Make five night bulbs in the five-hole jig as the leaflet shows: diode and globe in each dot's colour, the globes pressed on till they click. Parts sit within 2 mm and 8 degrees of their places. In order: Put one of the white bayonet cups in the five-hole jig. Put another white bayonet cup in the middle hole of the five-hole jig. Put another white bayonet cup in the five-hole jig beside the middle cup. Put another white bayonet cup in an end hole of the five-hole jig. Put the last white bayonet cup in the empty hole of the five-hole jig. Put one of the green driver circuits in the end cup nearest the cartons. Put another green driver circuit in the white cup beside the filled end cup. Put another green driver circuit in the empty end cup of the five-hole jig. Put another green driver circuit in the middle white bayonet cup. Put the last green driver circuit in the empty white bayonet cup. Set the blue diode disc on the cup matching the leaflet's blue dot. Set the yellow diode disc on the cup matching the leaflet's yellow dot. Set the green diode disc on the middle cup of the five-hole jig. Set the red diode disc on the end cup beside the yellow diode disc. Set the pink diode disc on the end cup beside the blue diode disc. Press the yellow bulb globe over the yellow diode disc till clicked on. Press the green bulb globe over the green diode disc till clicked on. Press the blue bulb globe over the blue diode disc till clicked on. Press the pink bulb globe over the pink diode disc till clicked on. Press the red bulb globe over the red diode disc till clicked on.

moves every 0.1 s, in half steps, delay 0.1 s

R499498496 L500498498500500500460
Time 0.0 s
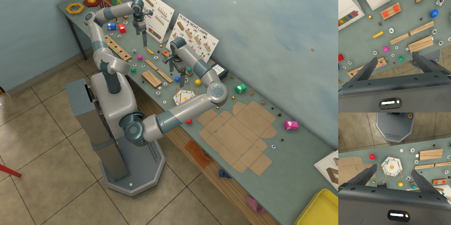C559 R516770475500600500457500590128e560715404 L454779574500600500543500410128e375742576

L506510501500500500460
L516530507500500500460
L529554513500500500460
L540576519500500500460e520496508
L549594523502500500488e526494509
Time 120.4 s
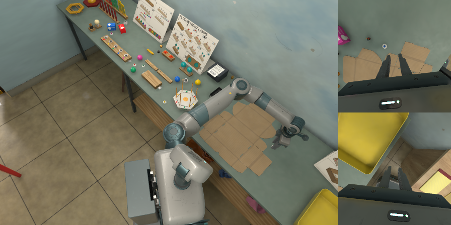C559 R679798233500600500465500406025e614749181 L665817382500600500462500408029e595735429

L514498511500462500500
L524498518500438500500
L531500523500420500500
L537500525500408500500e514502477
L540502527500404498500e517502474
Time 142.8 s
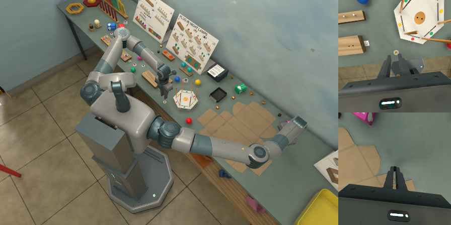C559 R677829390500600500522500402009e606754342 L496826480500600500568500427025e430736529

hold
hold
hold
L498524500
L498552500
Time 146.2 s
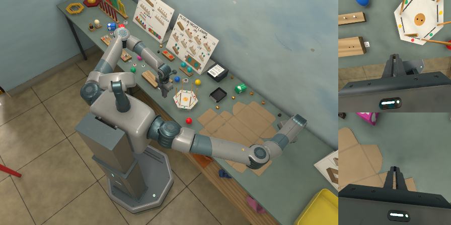C559 R674825392500600500522500402009e606753340 L496825483500600500568500427008e428736530

R414486551 L486490574
R425494543 L491496549
R439498534
R461498520
hold
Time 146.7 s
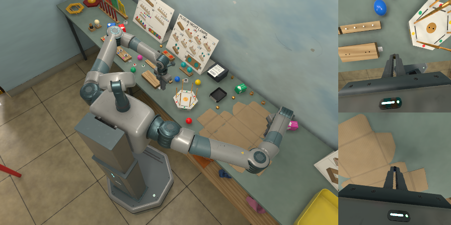C559 R658822401500600500522500402009e605752335 L494822496500600499568499427008e418735532

hold
hold
hold
B501502500
B502506500
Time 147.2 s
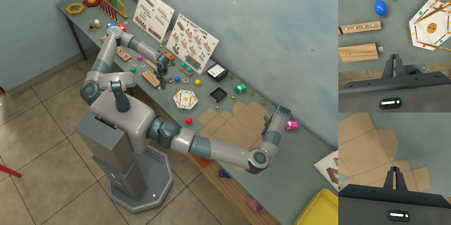C559 R656822403500600500522500402009e604752335 L494822497500600500568500427008e418735532

R496496501 B504513500
B506520501
B509527501
B511533501
B513539501
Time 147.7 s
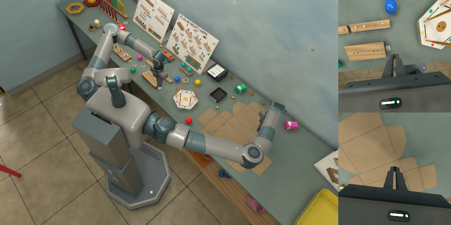C559 R649822411500600500522500402009e599752342 L486822505500600500568500427008e412735539

B514544501
B516549501
B517554501
B519558502
R496496501 B520561502
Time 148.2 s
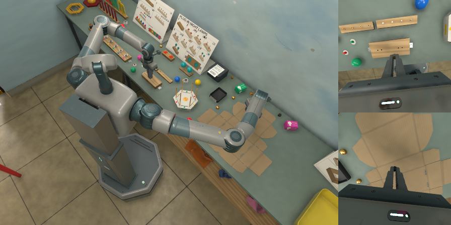C559 R630822433500600500522500402009e581752362 L467822525500600500569500427008e394735558

B521563502
B521566502
B522567502
B522568501
B522568502
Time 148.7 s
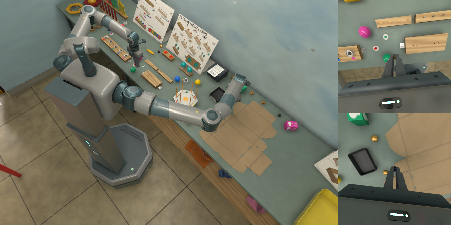C559 R604822462500600500523500403009e556752390 L441822554500600500569500428008e368735585

B522567502
B521565502
B520563502
B520560502
B519557501
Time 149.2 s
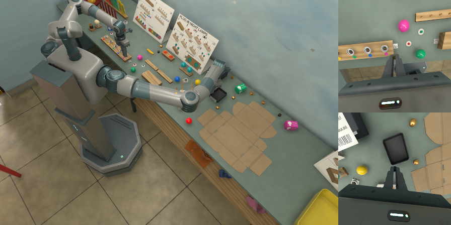C559 R578822492500600500524500403009e531752420 L414822582500600500570500428008e341735613

B517553501
B515548501
B514543501
B512538501
B510531501
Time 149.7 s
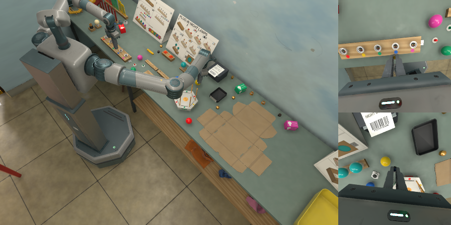C559 R559822513500600500524500403009e511752442 L394822603500600500570500429008e320735635

B508525501
B506519501
B504512500
hold
hold
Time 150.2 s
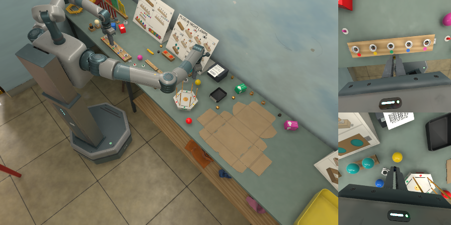C559 R551822522500600500524500403009e502752452 L386822611500600500570500429008e311735644

hold
hold
hold
hold
hold
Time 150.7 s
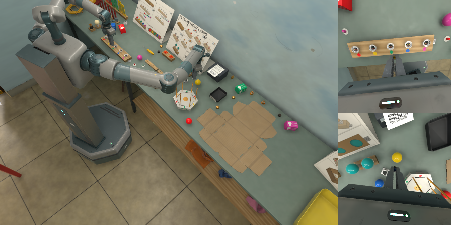C559 R551822522500600500524500403009e502752452 L387822611500600500570500429008e310735644

hold
R476496513500498500500 L488496521
R448494528500496500500 L474492546
R417492546500494500500 L456490578
R397492557500492500500 L445490596
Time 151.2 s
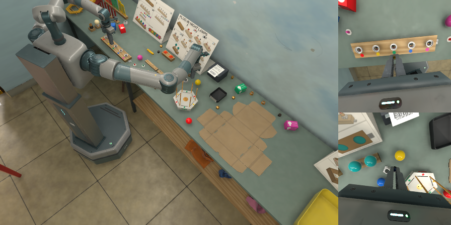C559 R547822524500600500525500403009e502752452 L384822616500600500570500429008e308735645

R382492565500492500500 L440492609
R377494569500490502500 L439496616e423500503
R375494571500490502500 L439500616
R375494571500490502500 L442504609
R373494571500490502500 L450506591
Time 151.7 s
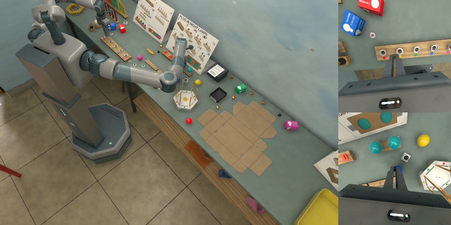C559 R519821540501600500532500405009e503753456 L371821641500600499570499429008e287736646

R373494571500490502500 L459506573
R373496571500490502500e514510571 L474504544
R373496571500490502500
R373496571500490502500 L495500505
R375498571500490502500
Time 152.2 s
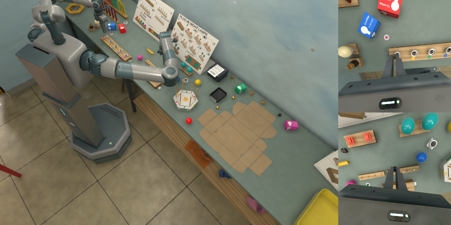C559 R495821554500600500539500408009e505755467 L365822651500600500570500429008e282738645

R375500571500490500500
R375500571500490500500
R373500571500490500500
R373500571500490502500e487518625
R375502569500492502500
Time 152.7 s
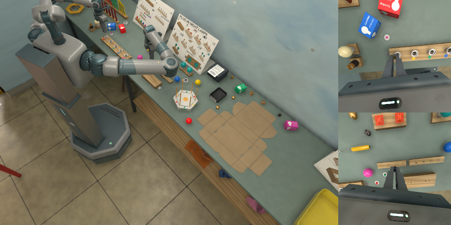C559 R468821569500600500545499411009e505760490 L365822651500600500570500429008e282738645

R375504569500490502500
R375504571502490500500
R375504571502490500500
R375504571502490500500
R375506571500492500500e440514632
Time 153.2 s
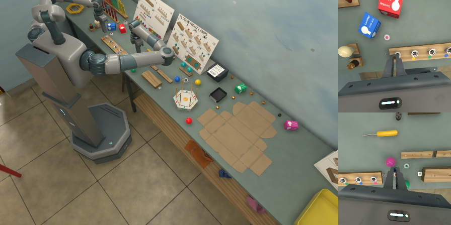C559 R441822584500600500552500414009e498764518 L365822651500600500570500429008e282737645

R375506569500490500500e431510629
R375506569500490500500
R379506568502490502500
R386506563502492502500
R406510553502494502500
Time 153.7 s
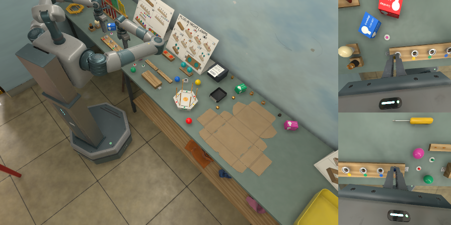C559 R415824599500600499558499418009e483766545 L365822651500600500570500429008e282737645

R428514540502494500500
R456512523
hold
R494502501
R500500498500500502500
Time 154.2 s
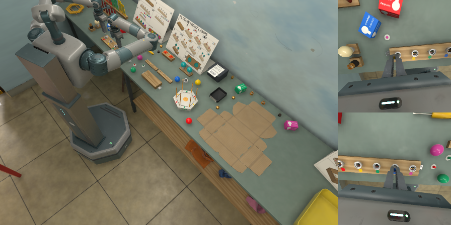C559 R403826606501600500560500420009e472769557 L365822651500600500570500429008e282737645

hold
hold
hold
R502498498
R504498497 L502498498
hold
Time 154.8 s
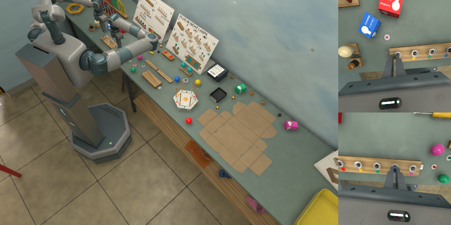C559 R403826606500600500560500420009e472769557 L365822651500600500570500429008e282737645

hold
hold
hold
R499512496
R499524496
R501530496
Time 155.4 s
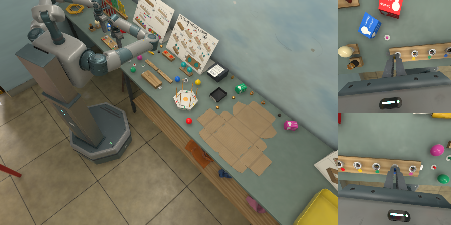C559 R403828605500600500560500420009e472770557 L365822651500600500570500429008e282737645

R502524498 L502498498
R500514498
R500506498
hold
hold
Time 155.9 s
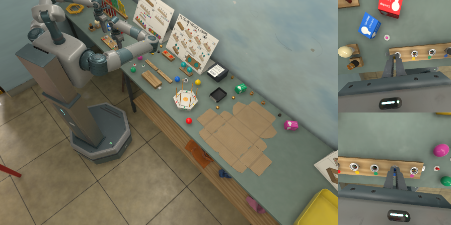C559 R403832605500600500560500420009e472772556 L365822651500600500570500429008e282737645

hold
R500498498500500500517
hold
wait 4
R507476493
R515458485
